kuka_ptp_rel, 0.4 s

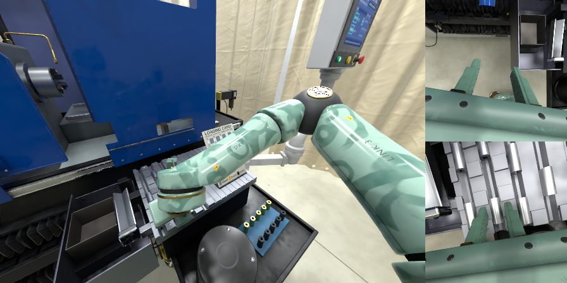R joints 128 21 -110 123 -133 82 -109, 507 -35 180, 46 10 -88, 21 -98 0, 28. L joints 126 82 -59 135 152 -133 104, 410 338 378, 50 0 -87, 0 -100 0, 50. Torso joints 167. Base. Head -23 29. Camera 232 -35 543, 81 -34 -48, -39 -92 0

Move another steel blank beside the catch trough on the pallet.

R: PTP_REL {A1 1.70, A2 0.11, A3 1.36, A4 -0.34, A5 2.48, A6 0.69, A7 -1.54}
